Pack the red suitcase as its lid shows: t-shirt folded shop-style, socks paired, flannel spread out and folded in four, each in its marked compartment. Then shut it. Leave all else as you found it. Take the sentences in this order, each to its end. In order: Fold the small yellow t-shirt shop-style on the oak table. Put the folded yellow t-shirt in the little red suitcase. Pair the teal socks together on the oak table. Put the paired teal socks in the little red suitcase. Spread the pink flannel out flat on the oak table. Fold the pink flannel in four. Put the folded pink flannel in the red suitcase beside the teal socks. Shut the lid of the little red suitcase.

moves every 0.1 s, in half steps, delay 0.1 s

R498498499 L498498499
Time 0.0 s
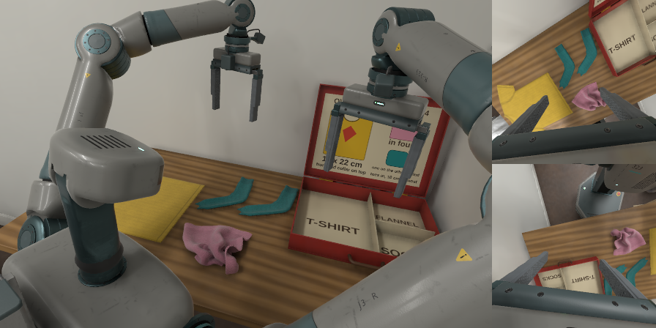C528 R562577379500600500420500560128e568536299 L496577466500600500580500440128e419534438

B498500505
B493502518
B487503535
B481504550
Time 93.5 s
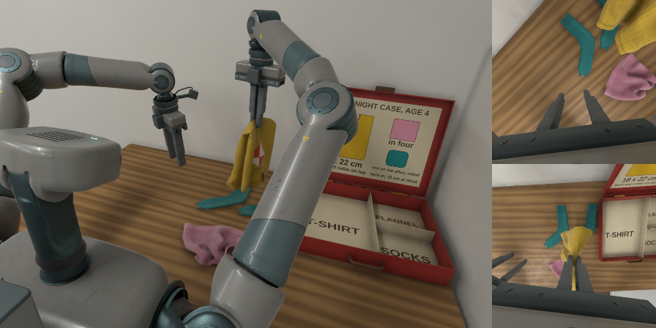C528 R513584461500600500589500454007e542547388 L453620469511599509561500421048e365550435

hold
hold
hold
hold
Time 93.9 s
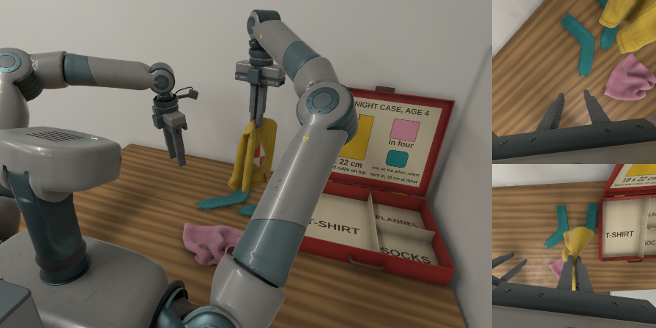C528 R513584461500600500589500454007e542547388 L453620469511599509561500421048e365550435

hold
hold
hold
hold
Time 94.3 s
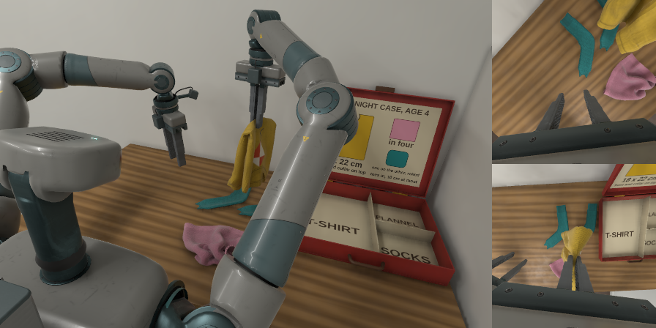C528 R513584461500600500589500454007e542547388 L453620469511599509561500421048e365550435

hold
hold
hold
hold
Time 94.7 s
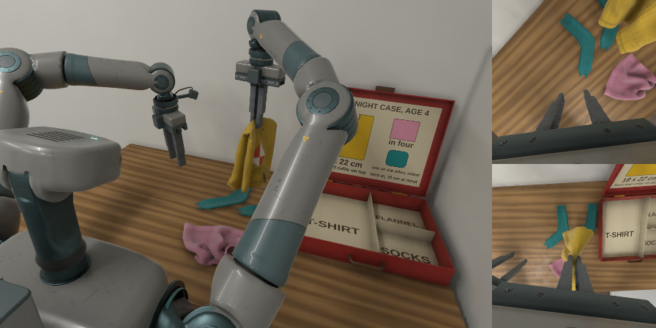C528 R513584461500600500589500454007e542547388 L453620469511599509561500421048e365550435

hold
hold
hold
hold
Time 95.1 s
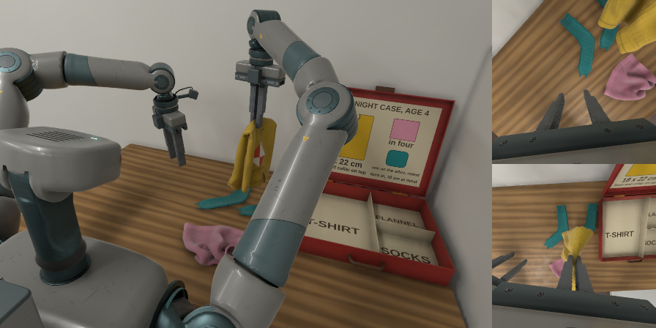C528 R513584461500600500589500454007e542547388 L453620469511599509561500421048e365550435

hold
hold
hold
hold
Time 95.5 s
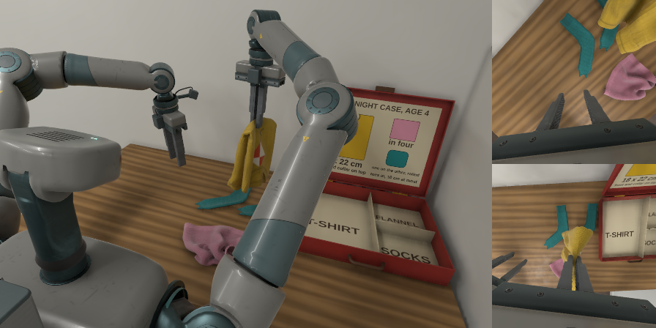C528 R513584461500600500589500454007e542547388 L453620469511599509561500421048e365550435

hold
hold
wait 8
R509498496501490498500e499496496
R519498493501478498500e501492489
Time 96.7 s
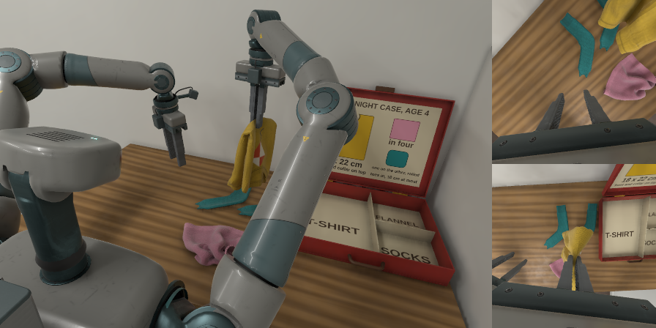C528 R513584461500600500589500454007e542547388 L453620469511599509561500421048e365550435

R529498491503470495500e509494485
R533496490503468495500e516500490
R536498489503470495500e521506493
R539498490501470496500e523508492
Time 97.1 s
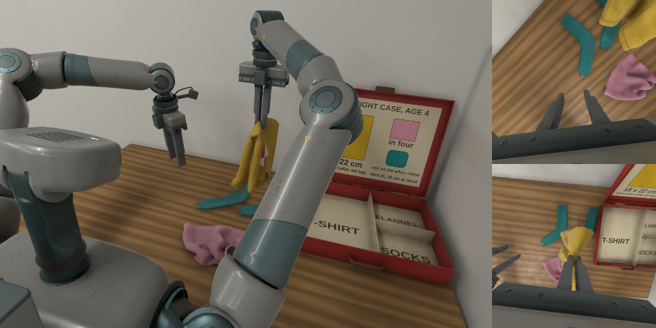C528 R517584460502600501595498468007e543546385 L453620469511599509561500421048e365550435

R541500492501468496500e521510493
R544498493503468495500e518502487
R546498493503468495500e515498484
R546496493503470495500e517498484
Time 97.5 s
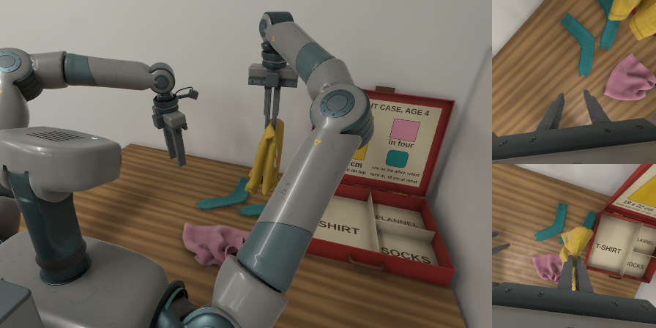C528 R524584459505600503599496487007e548547382 L453620469511599509561500421048e365550435

R548496494503470495500
R549498496503468495500
R551498498502468493500
R551498500502468493500
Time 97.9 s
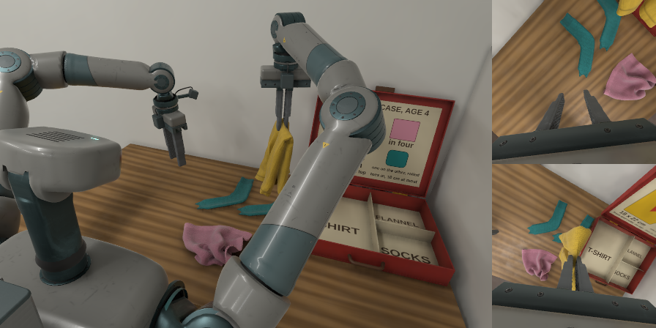C528 R533584459507600506600493505007e552547379 L453620469511599509561500421048e365550435

R553498499502470493500
R554498501501470496500
R554498501501468496500
R552498504503468495500
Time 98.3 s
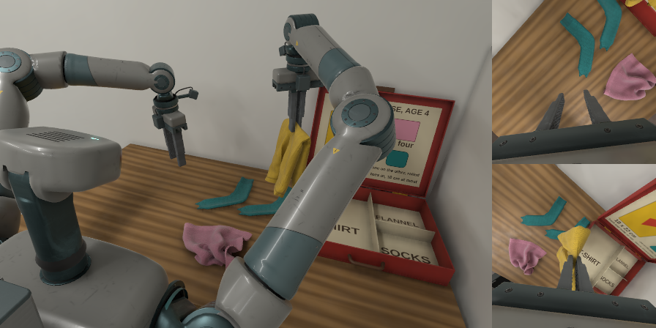C528 R543584459509599508596489526007e557550377 L453620469511599509561500421048e365550435

R552498504503468495500
R553498506503470495500
R551498506503470495500
R551498506502468493500
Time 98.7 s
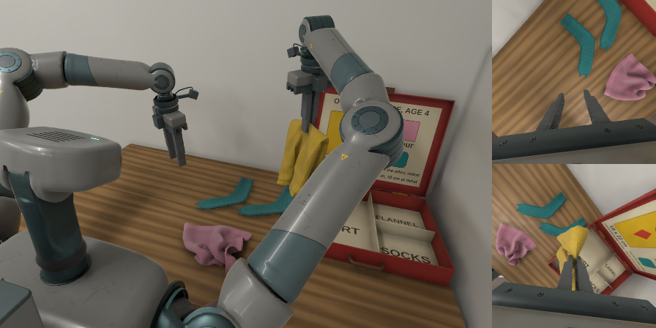C528 R552584460509599511590487542007e560552376 L453620469511599509561500421048e365550435

R549498507502468493500
R548500509502468493500
R547502513503470495500
R547504515503470495500
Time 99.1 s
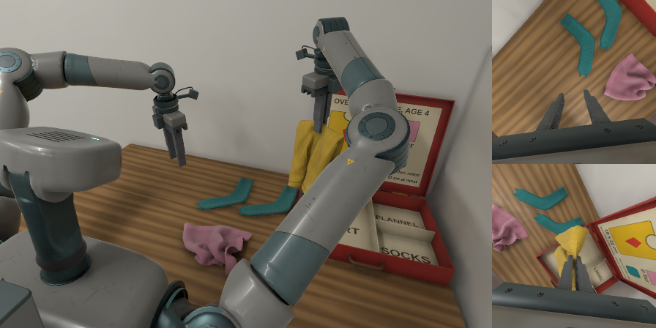C528 R561584462510598514579483558007e563554376 L453620469511599509561500421048e365550435

R545504516503468495500
R546506518502468493500
R544508520502468493500
R542510521503470495500
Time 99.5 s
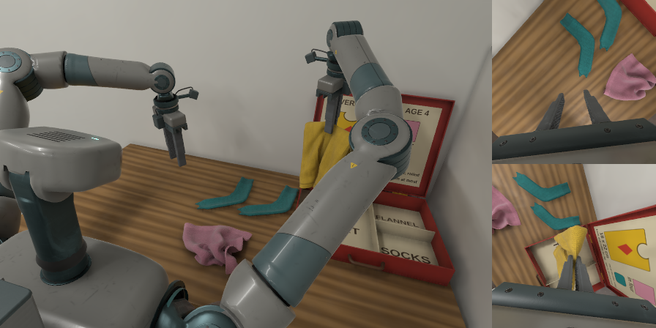C528 R570585465510598518565480574007e565558377 L453620469511599509561500421048e365550435

R541508523503470495500
R538510521503468495500
R536510522502468493500
R534510522502468493500
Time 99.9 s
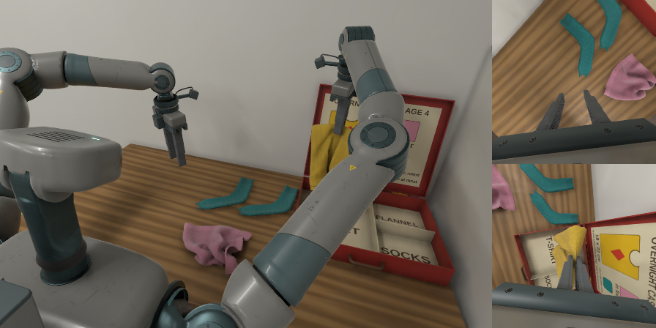C528 R578588470508597521549477584007e566561380 L453620469511599509561500421048e365550435

R532508523502470493500
R530508523503470495500
R528508522503476495500
R525508519501482498500
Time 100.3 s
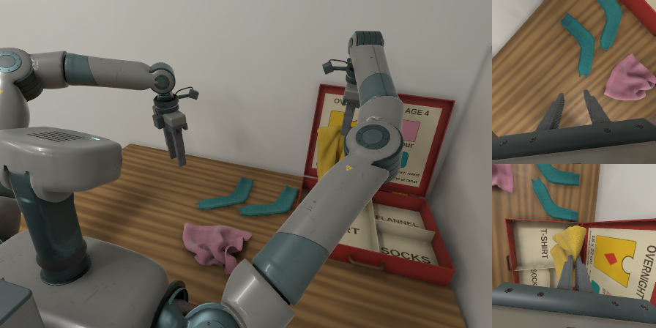C528 R583589473508597524534475591007e565563383 L453620469511599509561500421048e365550435

R523506517501490498500
R518504516
R511502510
R505500503
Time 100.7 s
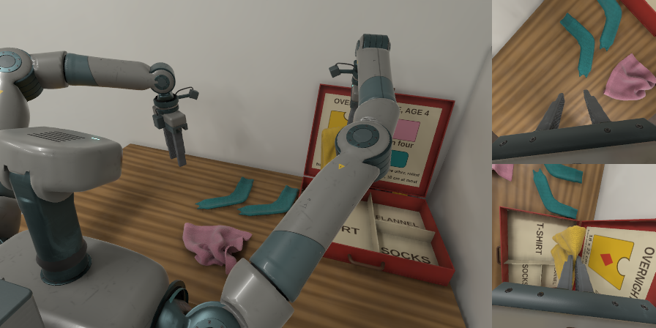C528 R588591477506597525525474593007e562565387 L453620469511599509561500421048e365550435

hold
hold
hold
hold
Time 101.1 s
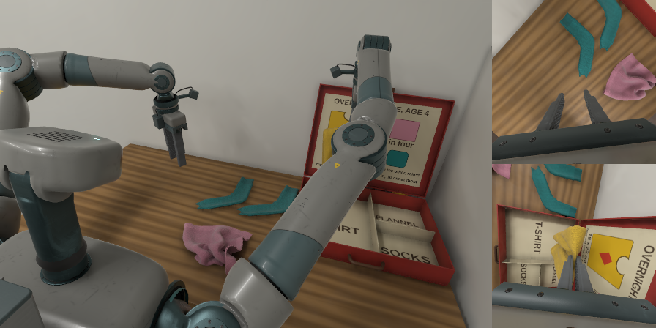C528 R589591478507597525526474593007e561565389 L453620469511599509561500421048e365550435

hold
R495498497
R495496495
hold
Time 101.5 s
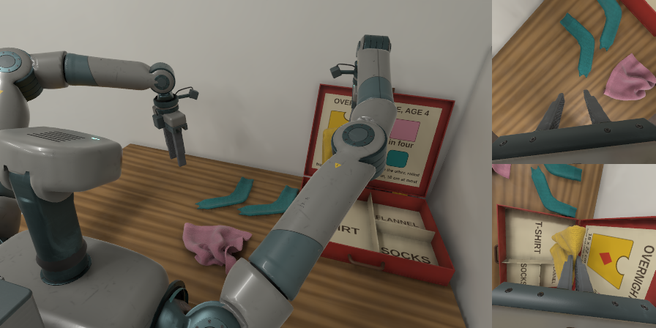C528 R589591478507597525526474593007e561565388 L453620469511599509561500421048e365550435

hold
R495498497
hold
hold
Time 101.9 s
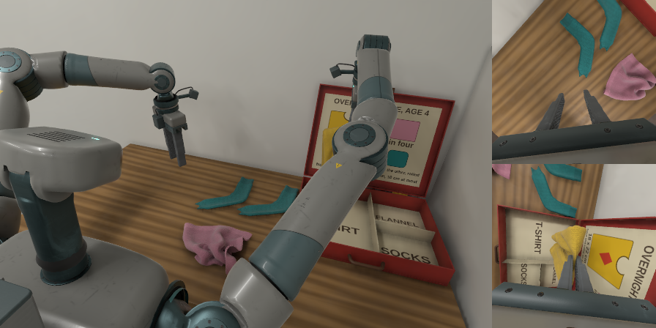C528 R589591478507597525526474593007e561565388 L453620469511599509561500421048e365550435

hold
hold
hold
hold
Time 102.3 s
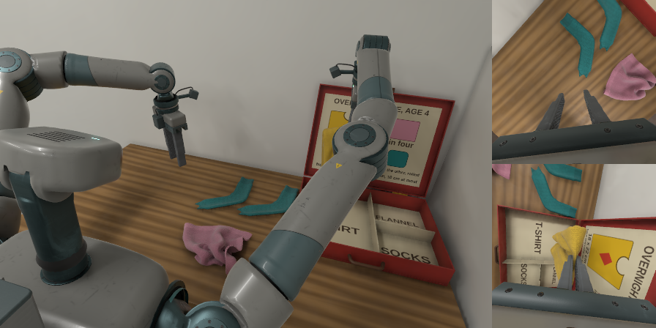C528 R589591478507597525526474593007e561565388 L453620469511599509561500421048e365550435

hold
hold
hold
hold
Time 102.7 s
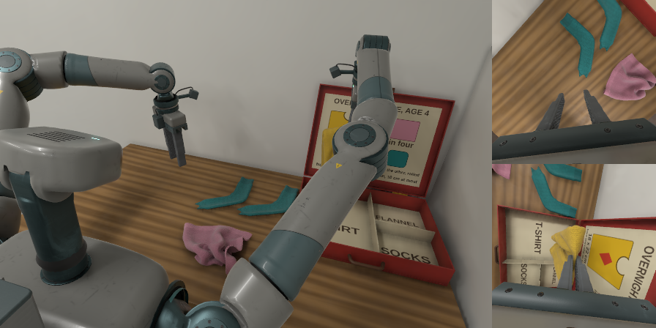C528 R589591478507597525526474593007e561565388 L453620469511599509561500421048e365550435

hold
hold
hold
hold
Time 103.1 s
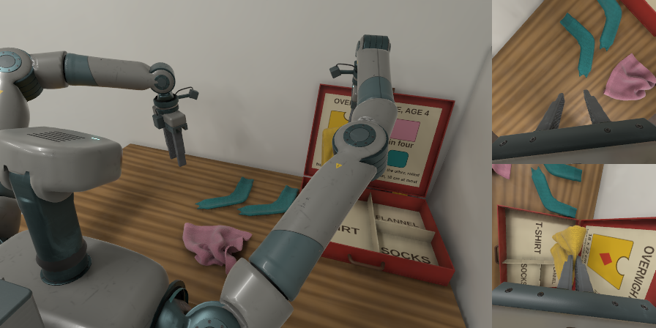C528 R589591478507597525526474593007e561565388 L453620469511599509561500421048e365550435

hold
R498500499
R500516510504500499500
R503536522508500498500
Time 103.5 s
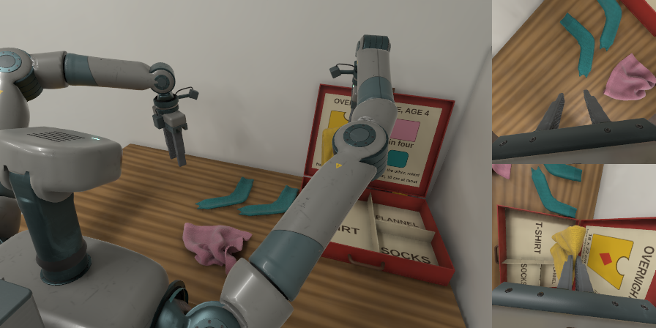C528 R589591478507597525526474593007e561565388 L453620469511599509561500421048e365550435

R508550531510500498500
R510556531512500497500e531526492
R505554521510500498500
R500550508510500498500
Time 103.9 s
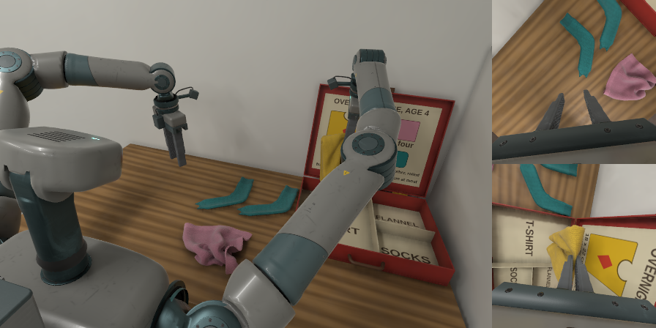C528 R590600483508595530525469592007e566569387 L453620469511599509561500421048e365550435

R496548501510500498500
R497546495510500498500
R493534479510500498500
R489518464510500498500
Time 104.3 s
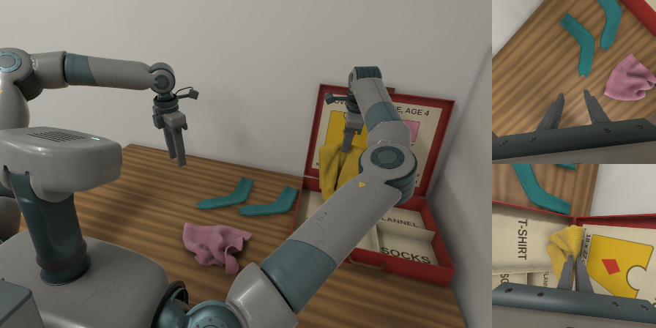C528 R590610483510593536525463589007e576574378 L453620469511599509561500421048e365550435

R486508450510498498500
R483504447510498500500
R483506447510500500500
R483508449510500500500
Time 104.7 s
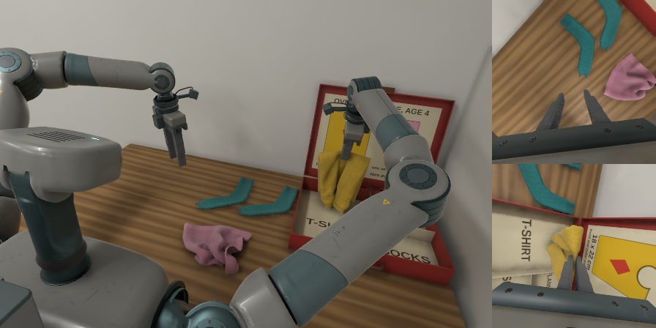C528 R588612475511590542524457587007e585576365 L453620469511599509561500421048e365550435

R483508449510500498500
R483510449510498498500
R483510447510500498500
R483512449510500498500e526518440
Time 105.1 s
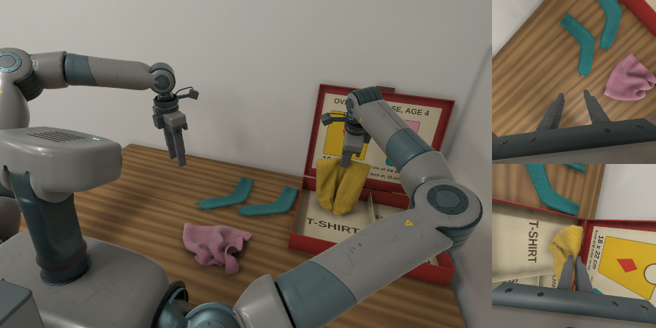C528 R586614467513587547523451584007e589578356 L453620469511599508561500421048e365550435

R483516449510500498500
R484516450510500498500
R484518450510500498500
R484518452510500498500
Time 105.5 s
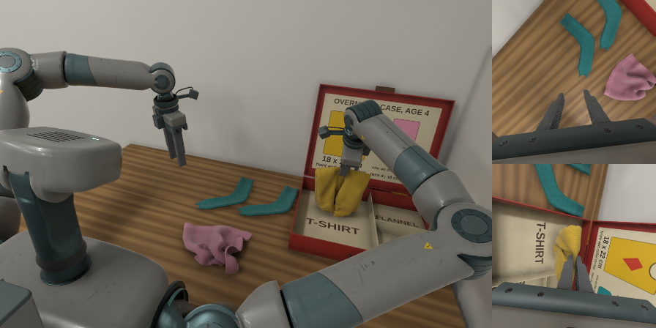C528 R583617457515584553522445580007e595583343 L453620469511599509561500421048e365550435

R485520454510498498500
R485522454510498498500
R485526456508500498500
R485528456506500499500
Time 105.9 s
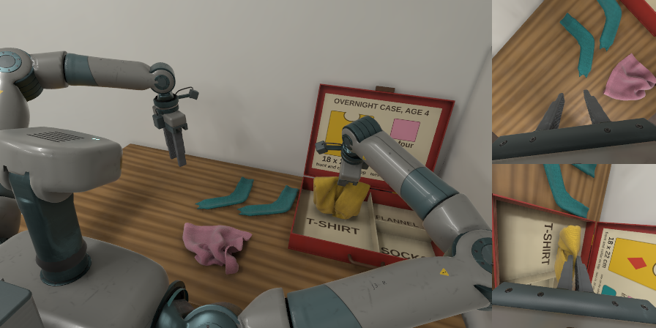C528 R581621451516580558521440577007e598588336 L453620469511599509561500421048e365550435

R486532458504500499500
R488530460
R491522471
hold
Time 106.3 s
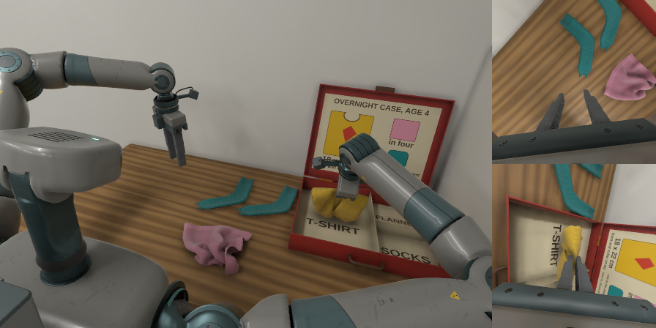C528 R579627443516579560521438576007e601595327 L453620469511599509561500421048e365550435

hold
hold
hold
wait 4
R495508487498500500500
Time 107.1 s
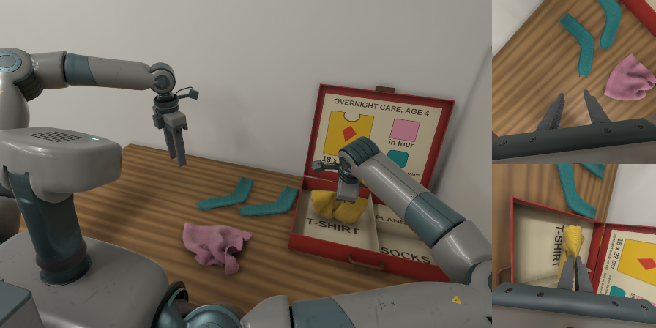C528 R579628443516579559521439576007e601595327 L453620469511599509561500421048e365550435

R492520475496500501500
R490530467494500501500e502510485
R489532466494500501500e503512481
R490534467494500501500e503512481
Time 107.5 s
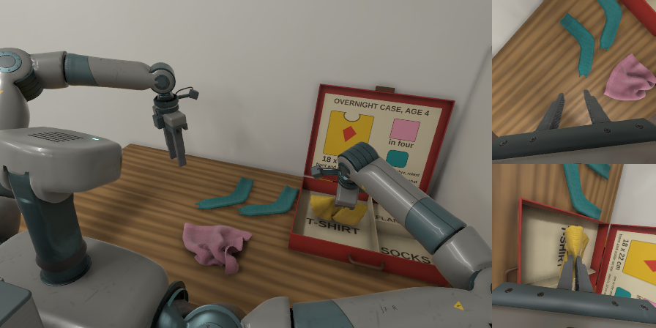C528 R578632439516580557521441578007e601596325 L453620469511599509561500421048e365550435

R490536469494500501500
R491536471494500501500
R491538473494500501500
R491540473494500501500
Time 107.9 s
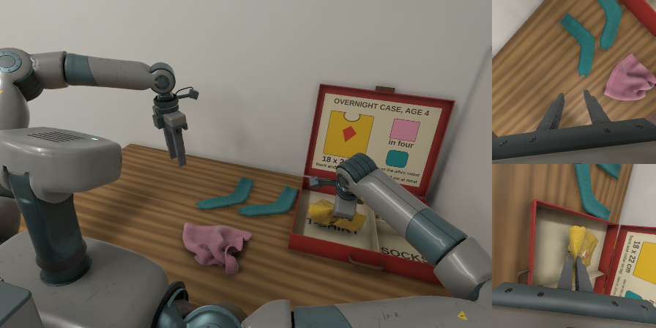C528 R577638434515582555522443579007e602599322 L453620469511599509561500421048e365550435

R490542476494500501500
R490542478494500501500
R491542480494500501500
R493542481494500501500
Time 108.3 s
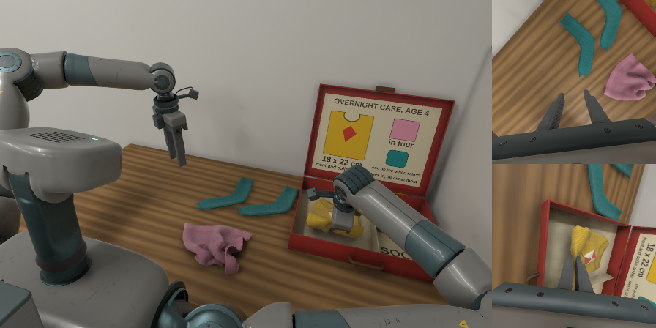C528 R575647429514585552522447582007e602603319 L453620469511599509561500421048e365550435

R494542483494500501500
R494544485494500501500
R495542487494500501500
R496528491
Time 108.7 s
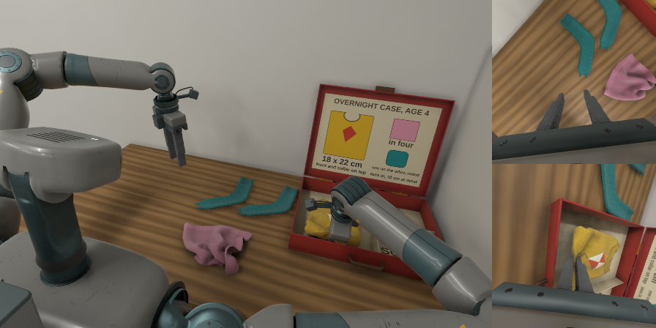C528 R575654427513586549523449583007e603605318 L453620469511599509561500421048e365550435

R497514495
hold
hold
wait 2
R499494504500500500510
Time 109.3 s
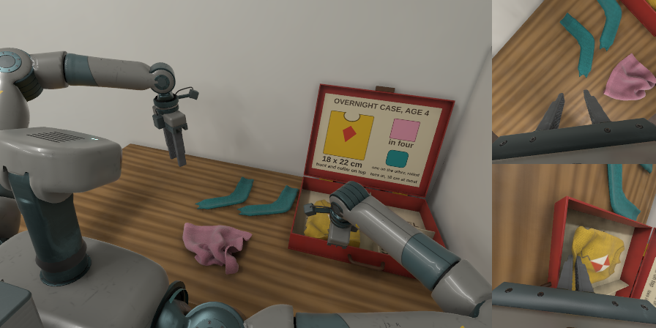C528 R574657426513587548523450584007e603606318 L453620469511599509561500421048e365550435

R500492508500500500519
R500490510
R502492508500500500510
R502490510
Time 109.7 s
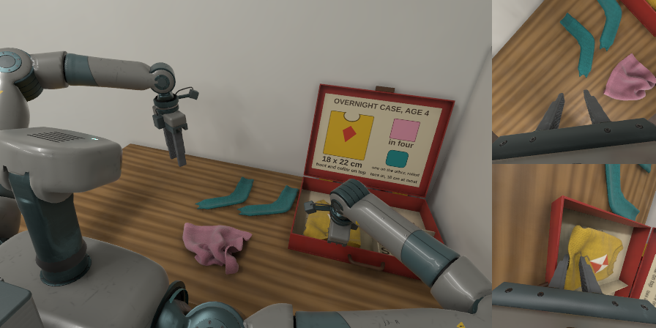C528 R575656428513587548523451584036e603605320 L453620469511599509561500421048e365550435

R502490508
R499486502
R496484493
R494480485
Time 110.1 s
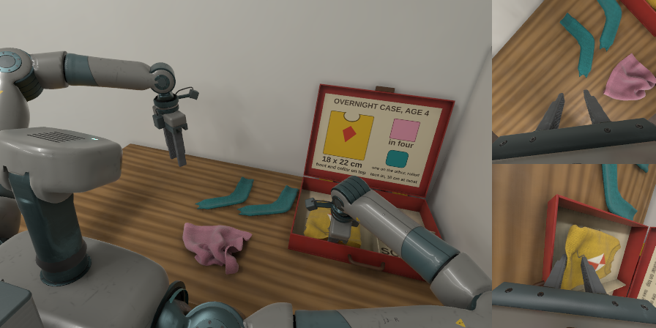C528 R575655429513587548523451584036e603605320 L453620469511599509561500421048e365550435

R493478481
R492462477e499490486
R489446472
R490434467
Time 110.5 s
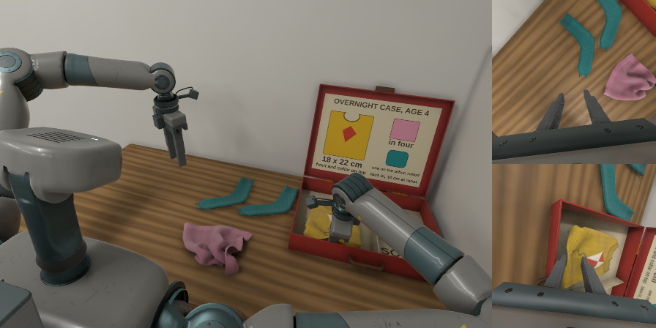C528 R574649425513587548523450584036e602604318 L453620469511599509561500421048e365550435

R490432469498500500504
R497440486492500502500
R499446506484500504503
R503446522479500505500
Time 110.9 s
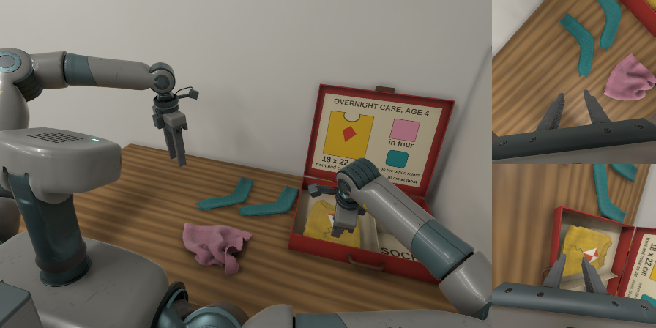C528 R573639422512588546523452585043e602602317 L453620469511599509561500421048e365551435

R506442532477500506504
R509436537477500506500e479426573
R512434540477500506503
R515432544477500506500
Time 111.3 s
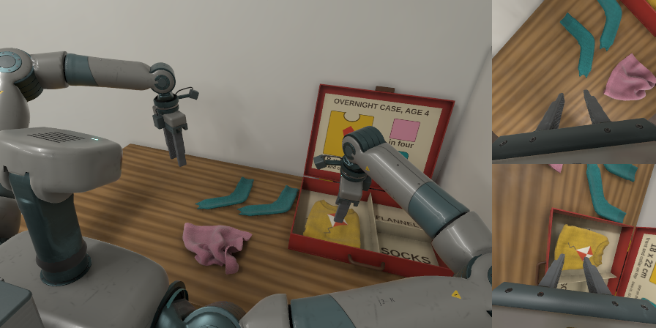C528 R575628428508595531525468591050e599588331 L453620469511599509561500421048e365550435

R516432548476500504504
R517434551477500506500
R519436551477500506503
R521442551479500505500
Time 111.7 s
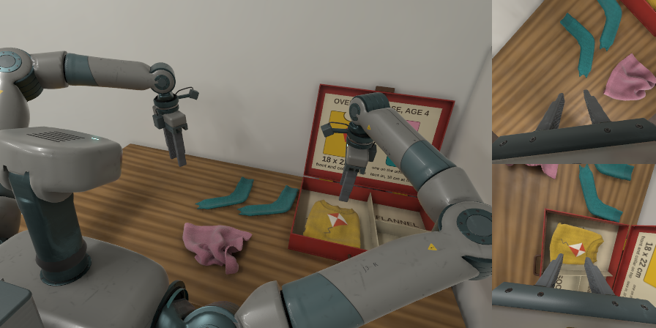C528 R578618436504598519526481595057e594579342 L453620469511599509561500421048e365550435

R520448547478500503503
R519456543478500503500
R515464535478500503500
R510476522484502502500
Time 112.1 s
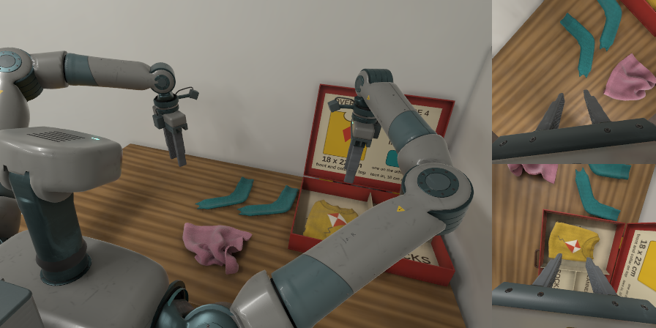C528 R582609444500600505526495596060e585572359 L453620469511599509561500421048e365550435

hold
hold
hold
R498498499502500500500
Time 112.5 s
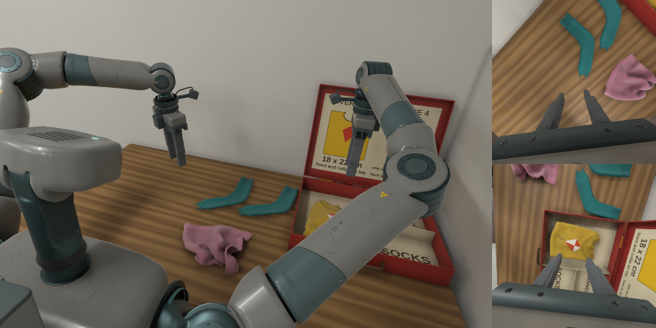C528 R583607447500600499527501596060e580569367 L453620469511599509561500421048e365550435

R496498501502496500497
R489498507501484498500 L504500499500504500500
R481498513503472495500 L512502497500508498500
R472498519504462493500e489494513 L521502495501512498500
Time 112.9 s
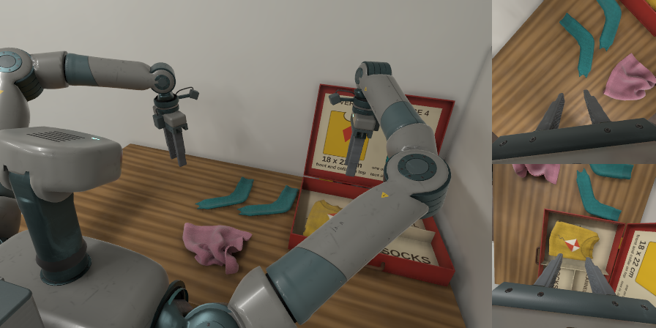C528 R583607447500600500522500598057e580569367 L454620469511599508560500420048e365550435

R468498522504458493496 L523502494501512498497
R465498525504456493500 L527502493501512498500
R464502528504456493500 L529504493501512498497
R461504532504458493500 L531506492501512498500
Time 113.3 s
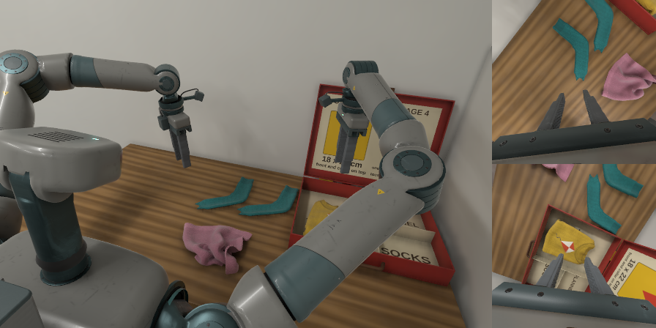C528 R577608452505600504493497600053e578569369 L459621468513599508553500415043e369552437

R459504533504458493496 L533506492501512498500
R457506535504458493500 L537504491500512498500
R457508535504456493497 L537504491500512498497e535506508
R458510537504456493500 L539506492501512498500
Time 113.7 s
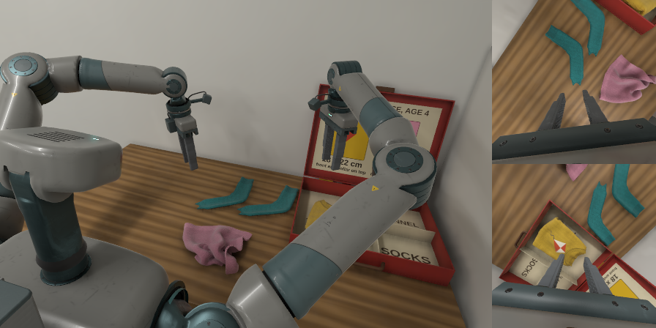C528 R571609458508599507471495596046e577569372 L465622467514599507548500412040e372553438

R458510539505458495500 L539506492501512498500
R458510539505458495500 L541506490501512498500
R461512541504458493496 L541504492501512498497
R461512541504456493500e481504531 L543506491501512498500
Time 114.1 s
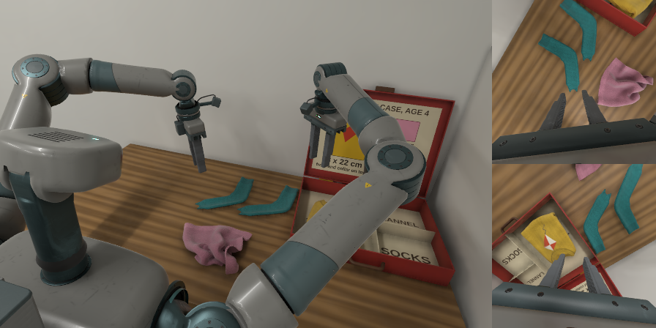C528 R564611465509599512447495584042e574570377 L472624466516599507541500409037e378554439

R462514540504458493497e480504530 L541506492501512498500
R462516540504458493500 L541506490501512498500
R464520540504458493500 L541504492501512498497
R466522539504456493500 L541504492501512498500e536510505
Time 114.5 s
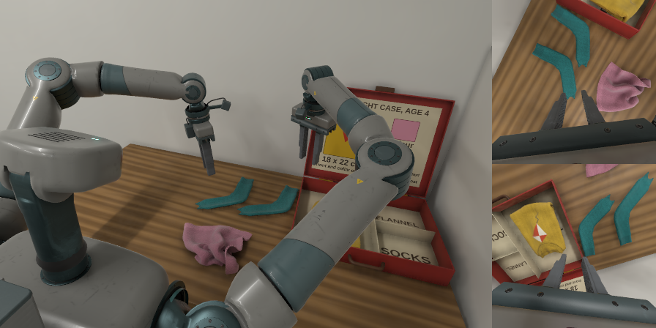C528 R558614472510598516427496568039e572570381 L480625464517598506534500406034e385555441

R469524541504456493496 L539506492500512498500e536510505
R470526538505458495500 L537506491501512498500
R472526536505458495500 L535506491501512498500
R475526533504460493500 L533504492501510496500
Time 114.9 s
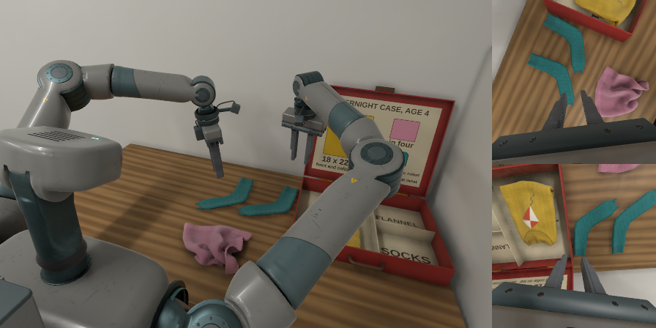C528 R552619480508597521411498546035e570573385 L487626463518598505527500404034e391557441

R477526532504462493500 L531504492501510496497
R477526530503474495500 L529504493
R480524530501486498497 L527502493
R483522525 L523502494
